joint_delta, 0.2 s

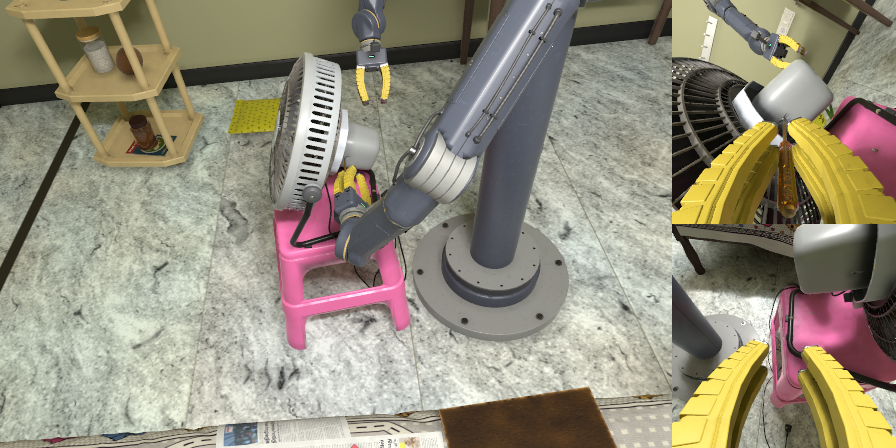R joints 57 51 -123 95 -11 20 -143, 370 -202 658, 0 77 -64, 100 0 0, 35. L joints 43 34 -108 56 -8 81 124, 453 136 681, 1 -100 -4, -51 3 -86, 10. Camera 423 1111 1589, 6 -67 -74, -100 2 -10

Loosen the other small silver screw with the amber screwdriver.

R500500500500500500500499 L534485425488550534725490
